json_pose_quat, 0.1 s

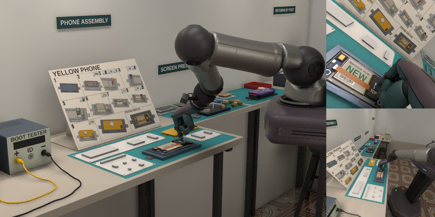R 452 -140 33, 0 0 -100, 89 -46 1, 0, tips 21 44 81, 17 48 125, 6 44 75, -10 40 66, -22 39 60. Camera 57 1382 525, 28 -93 -24, -96 -29 0
{"arm": {"position": [0.452, -0.140, 0.033], "rotation": [0.003, 0.853, 0.522, 0.001], "gripper": 0.000, "thumb": [0.021, 0.044, 0.081], "index": [0.017, 0.048, 0.125], "middle": [0.006, 0.044, 0.075], "ring": [-0.010, 0.040, 0.066], "little": [-0.022, 0.039, 0.060]}}

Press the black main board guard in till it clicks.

{"arm": {"position": [0.451, -0.138, 0.030], "rotation": [0.001, 0.853, 0.523, -0.001], "thumb": [0.021, 0.045, 0.081], "index": [0.017, 0.050, 0.125], "middle": [0.006, 0.043, 0.075]}}
